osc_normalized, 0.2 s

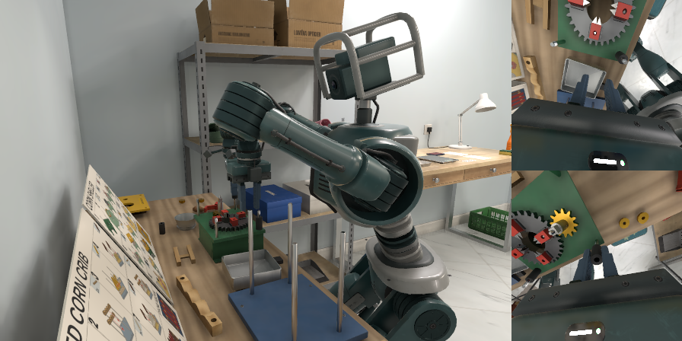R 410 -196 138, -1 0 -100, 26 -97 0, 18. L 331 31 163, 1 0 -100, -86 -50 -1, 30. Base. Camera 230 886 455, 9 -97 -22, -100 -9 -2

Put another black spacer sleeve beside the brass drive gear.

[0.000, 0.000, -0.009, 0.000, 0.000, 0.000, 1.00, 0.000, 0.000, 0.000, 0.000, 0.000, 0.000, 0.46, 0.000, 0.000, 0.000]
